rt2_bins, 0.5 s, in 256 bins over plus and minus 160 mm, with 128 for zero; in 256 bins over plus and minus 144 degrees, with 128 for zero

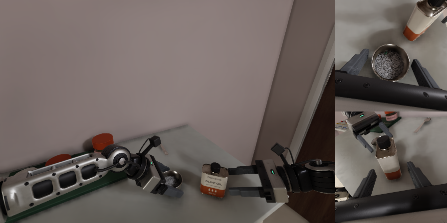R 410 -311 56, 52 78 -36, 83 -56 -1, 68. L 484 -141 32, 8 -74 -67, -99 -11 0, 94. Base. Camera 129 -26 428, 89 -26 -38, -28 -96 0

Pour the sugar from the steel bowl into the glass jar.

0 158 103 173 117 136 121 96 128 126 123 128 128 128 129 128 128 128
